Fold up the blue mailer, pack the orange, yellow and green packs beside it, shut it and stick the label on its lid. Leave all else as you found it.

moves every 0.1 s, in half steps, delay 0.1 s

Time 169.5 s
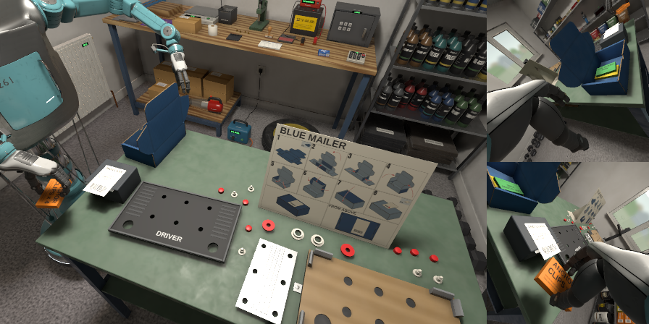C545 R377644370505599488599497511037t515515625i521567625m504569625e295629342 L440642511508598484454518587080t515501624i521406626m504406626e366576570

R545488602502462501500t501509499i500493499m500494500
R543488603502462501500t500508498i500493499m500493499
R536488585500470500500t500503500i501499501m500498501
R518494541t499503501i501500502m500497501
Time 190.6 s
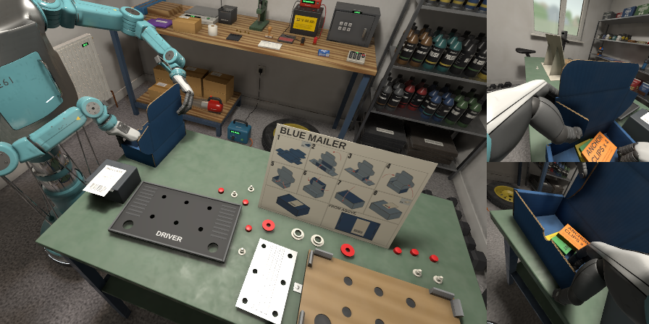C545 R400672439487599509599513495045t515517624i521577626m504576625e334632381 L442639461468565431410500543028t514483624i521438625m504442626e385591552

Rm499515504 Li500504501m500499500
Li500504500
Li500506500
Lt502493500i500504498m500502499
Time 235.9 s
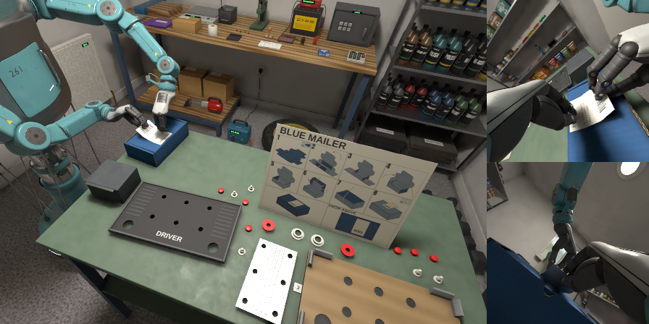C545 R412653452579550465545413480000t515542624i521556625m504557625e339635406 L429653445499600491507509599000t515457624i522448625m505451625e384578511

Rt500490500i500505500m500506500 L499530497e495536497
R499500502501500503500t500489500m500504500 L499528502e495532497
R494500504502500505500t500489500 L497526501t500493497i500505498m500502498e495524497
R485498509504500506500t500493500m500500501 Lt502483493i499512495m500505497
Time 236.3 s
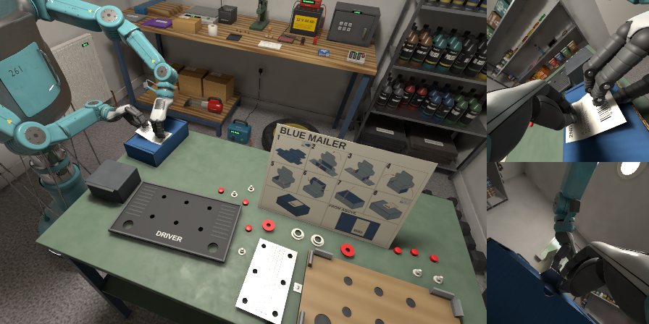C545 R411653452579550465546414479015t515532624i521561625m504562625e339635406 L429656444499600491506509599000t516457624i521447625m505451625e383582511

R474498514505500509500 L497526501t503474488i498518492m500508496
R462494516507498514500
R456488495506490516500t499499500e473518463 Lt502477489
R455484468505482513500e467520423
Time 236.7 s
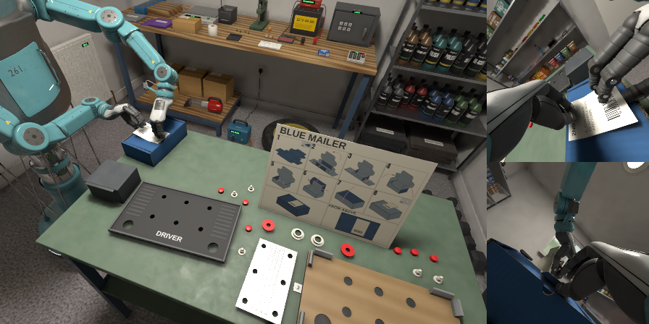C545 R407653453575557467552418477019t515528624i521562625m504562626e336637403 L429656443499600491507509599000t515453623i523449625m504454623e383583511

R453478445506476511500t499501500 Lt503481491i497514493m501504497
R458476428504474511500t500503500 L498522504503502499500
R455474416502468505500 L496508505t504480491
R447468410500464500500t500503500e465454341 L490494508t504479489i498516492m501505497
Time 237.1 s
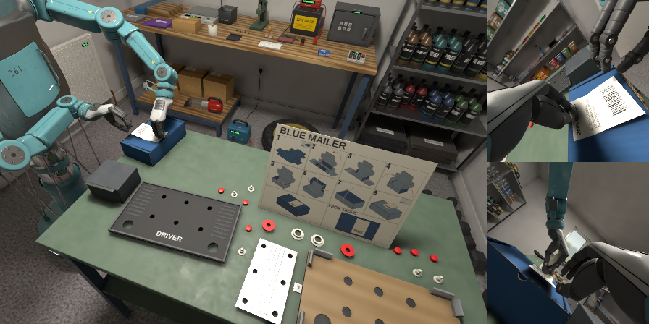C545 R396648441575564483563423485017t515529624i521562625m504562626e329637377 L429656443499600490507510599000t514453622i522449625m504453623e383582512

R442464405500462500500e462428335 L468492516
R440462406500462500500t500501500e453404340 L449492525
R441464407501462498500 L460504521i500519491
R444466411501464498500 L485514509
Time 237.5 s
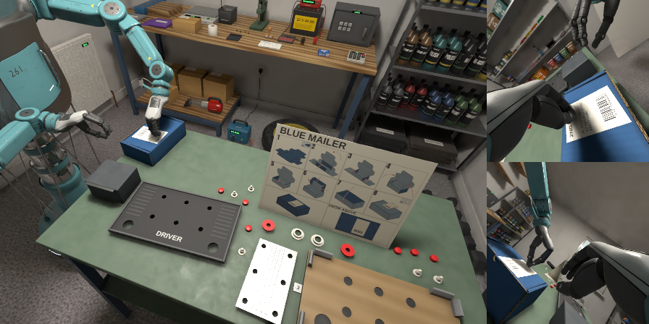C545 R384641422576564504564424503015t515531624i521562625m504562626e319617343 L422655447500600491507509599000t514452622i519446626m504453623e384576521

R457476430500472500500 L498520499
R473486454497482501500 L500520500t504479490
R489494477497490501500 L499522502t503482491i500516493m500504498
L497518503t502490495i500510496m500501499
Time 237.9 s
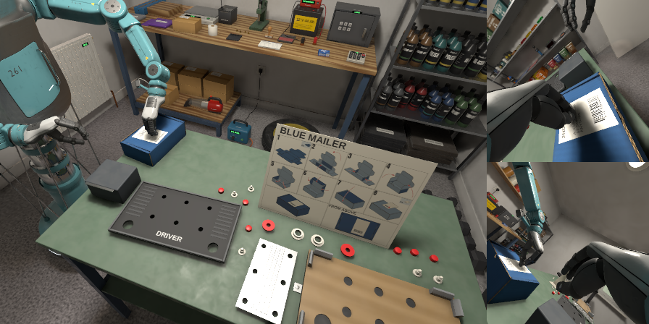C545 R376636410574565518563424516015t515531624i521562625m504562626e310599330 L421656447500600490507510599000t514453622i520447625m504453623e384577521

L486506507t501499499i499504499m500499501
L474492514t500505501i497497502m500497502
L460490519i499499501
L455494521t499504500m499498501
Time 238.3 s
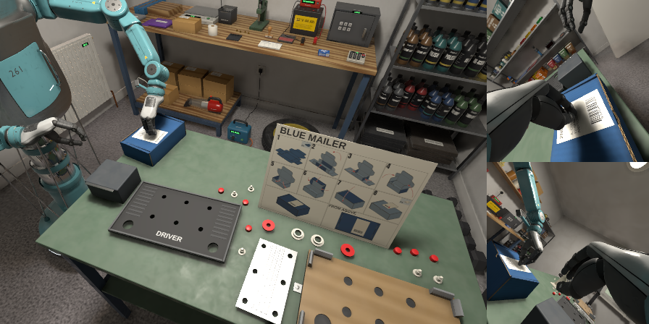C545 R376636410574565519563424516015t515531624i521562625m504562626e310598329 L418655449499600491507509599000t515454622i522447626m504452624e384573526

L469506514i500501499m499498501
L489514506t500503500
L498520499
L501518498
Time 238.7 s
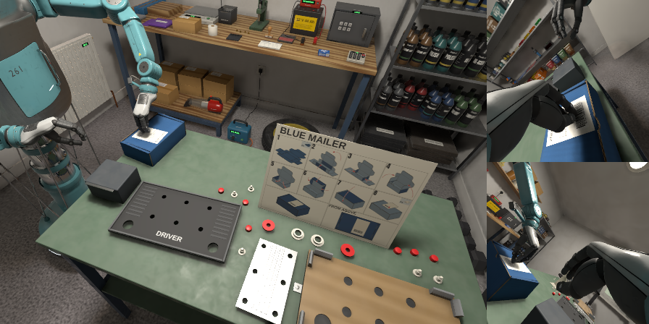C545 R376636410574565518563424516015t515531624i521562625m504562626e310598329 L412657451500600491507509599000t514456622i522448625m503452624e384572528

L502518501
L501518503
Lt500501500m499496502
Li500498501
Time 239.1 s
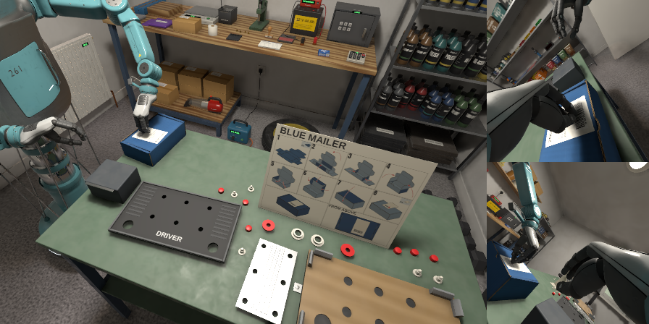C545 R376636410574565518563424516015t515531624i521562625m504562626e310598330 L412657451500600490507510599000t514456621i522449625m503453624e384573528

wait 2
Li501498501
Lt500501500
R504502500
hold
R504500500
hold
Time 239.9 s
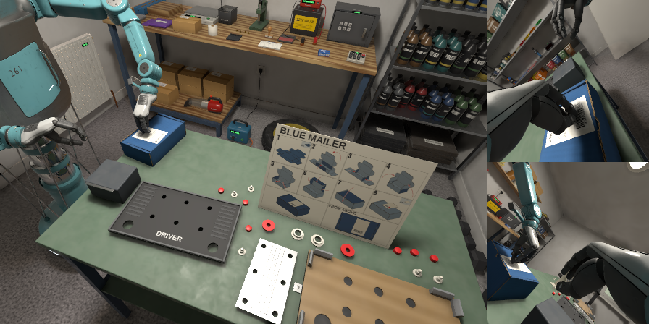C545 R376636410574565518563424516015t515531624i521562625m504562626e310599330 L413657451500600490507510599000t514457621i523449625m503452624e384573528

R503500499
L501516503
L501498503
L497482503
L480480504500502500500
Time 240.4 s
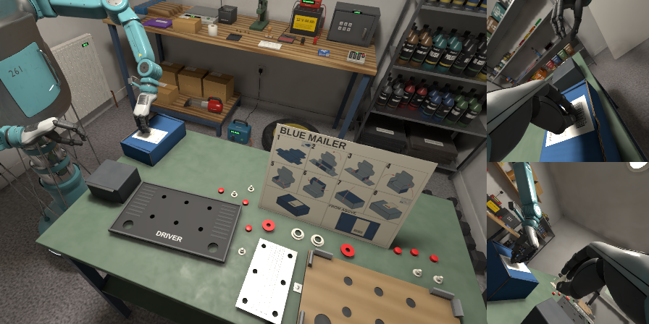C545 R377636409574565518563424516015t515531624i521562625m504562626e310599330 L412655451499600491507509599000t514457621i523447626m503450625e384571529

R498500499501500498500 L466492506500504500500t501491497i499506497m501503498
L475510506500504500500t502481493i498513494m501507497
L490520502t503478490i498515492m501508495
L500524500t502487495i498509496m501505498
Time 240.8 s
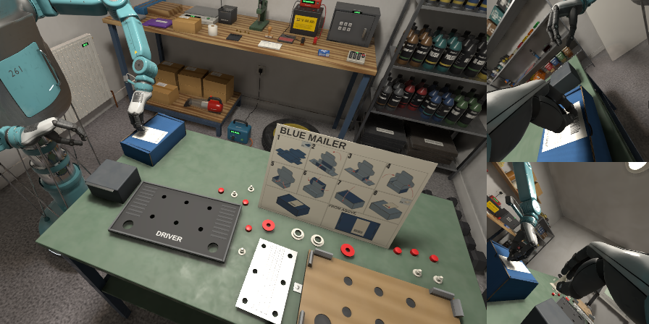C545 R377636409575564519562423516015t515531624i521562625m504562626e310599329 L408656452499600491509509599000t514449619i525453623m502452624e384570531

L500522500t501500500i497500500m502501499
L499516502t499513505i498492504m501496502
Li499492504m500495503
Lt499512504i501493503
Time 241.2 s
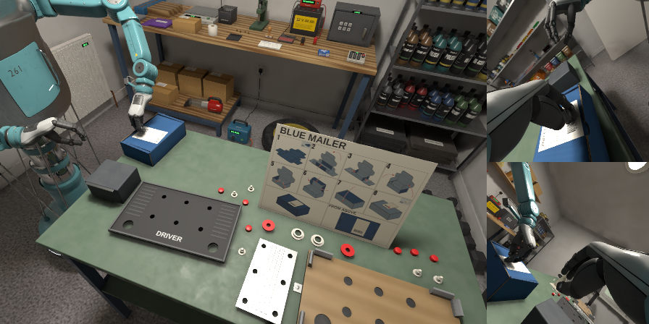C545 R376636409575564519562423516015t515531624i521562625m504562626e310598330 L408657452500600491509509599000t514446617i522454623m504454623e384571531

Lt498512504i502494503
Li502493503
Lt498511503i502493503
Rt500497500i500503500m500503500 L499512502i503492503m499495503
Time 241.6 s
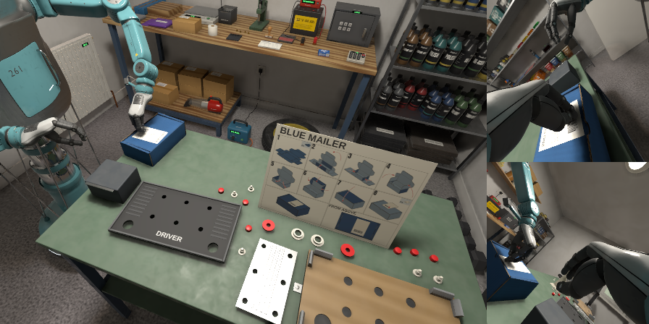C545 R376636409575564519562423516015t515531624i521562625m504562626e310599330 L408657452500600490509510599000t514447617i522454624m504455623e384571531

Rt500491500i500509500m500509500 L499482502t497517503i504486504m498489504
Rt500486500i500514501m500514500 L501452507t496530504i504474505m497474506
Rt500486500i500514501m500514500 L514442542498496499500t496536503i504470504m498471504
L526458582497492501500t498530502i501474502m500479500
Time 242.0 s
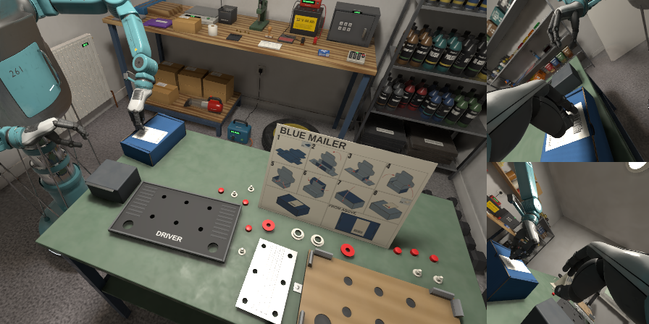C545 R377636409574564519562423516040t515519624i521575626m504575626e310599329 L409650455500600491508509599021t511471620i526435629m501434628e383565535

R501500503i500505500 L536470603495490502500t501518501m502488498
L537474605496492500500t502507502i497496499m502492499
L536474603496492500500i498497498
L535472602496490500500i497498498
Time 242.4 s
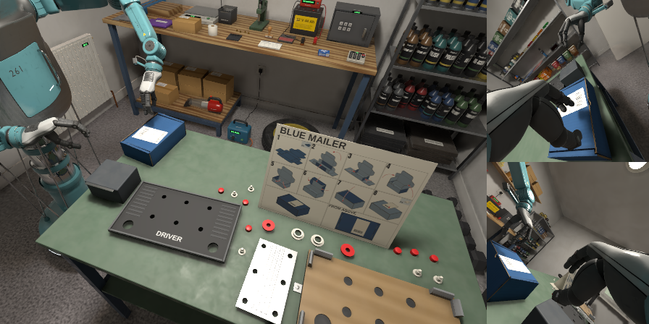C545 R377636409574564519562423516049t515515624i521580626m504579626e310599330 L416643477500599487502513599050t512487622i524424630m504421626e377564552

L536472604496490500500t501500501i498496497
L536474604496490500500
L534476597496492500500t501500501m500500499
L530478584497492501500t501499501
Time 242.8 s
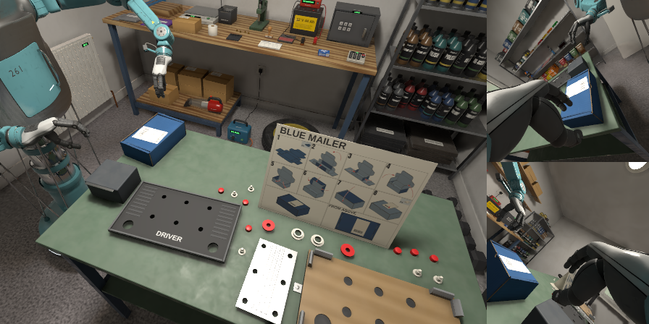C545 R377636409574564519562423516049t515515624i521580626m504579626e310599330 L424637499501599483495517598052t513487623i522420627m504420626e370565564

L518486552t501499501i499500499
L507496519500498500500t502499501i499501499
hold
Lm500501500
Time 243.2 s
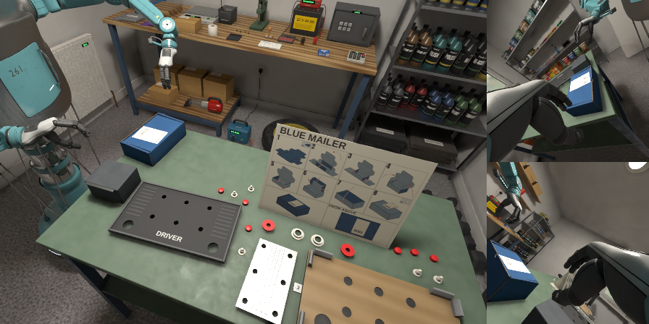C545 R377636409574564519562423516049t515515624i521580626m504579626e310599330 L426636506501598483492517598050t515486624i521421626m504420625e368565566

hold
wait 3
R497500501
hold
hold
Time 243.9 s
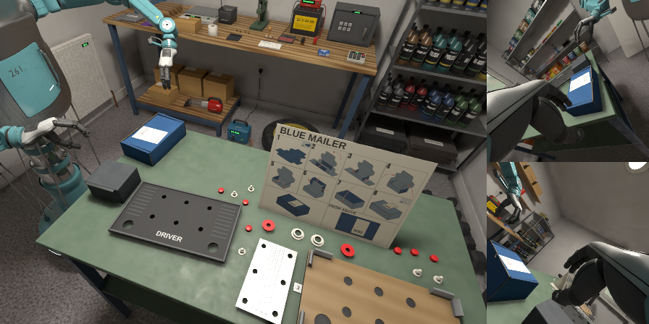C545 R376636410575564519562423516049t515515624i521580626m504579626e310599330 L426636506501599483492517598050t515486624i521421626m504421625e368565566

hold
hold
hold
hold
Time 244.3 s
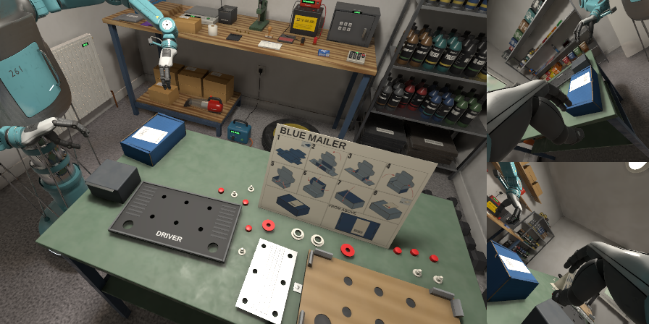C545 R376636410574564519562423516049t515515624i521580626m504579626e310599330 L426636506501599483492517598050t515486624i521421626m504421625e368565566

hold
hold
hold
hold
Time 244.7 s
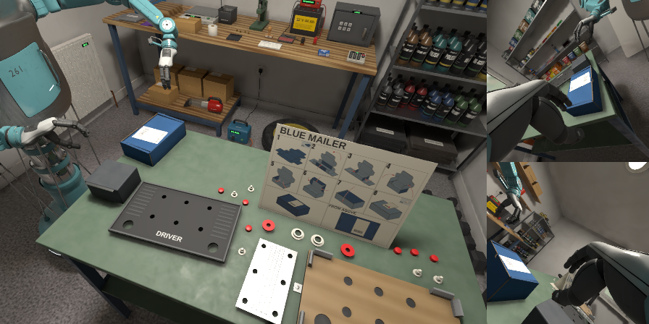C545 R376636410574564519562423516049t515515624i521580626m504579626e310599330 L426636506501599483492517598050t515486624i521421626m504421625e368565566

done
